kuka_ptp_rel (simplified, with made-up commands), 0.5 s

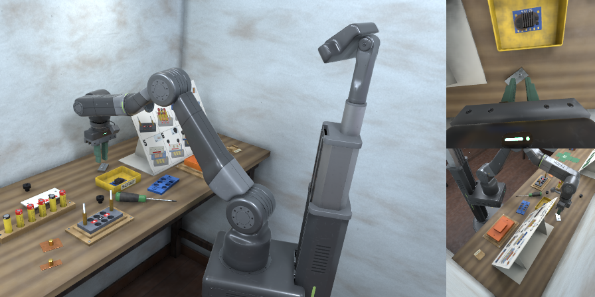R joints 17 51 53 0 76 7, 650 -253 873, 0 0 -100, 41 91 0, 20. Torso joints 342. Base. Camera 15 1059 1587, 12 -90 -41, -98 -17 8

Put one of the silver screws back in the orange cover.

PTP_REL {A1 -0.04, A2 1.33, A3 2.08, A4 0.00, A5 -3.42, A6 0.05}
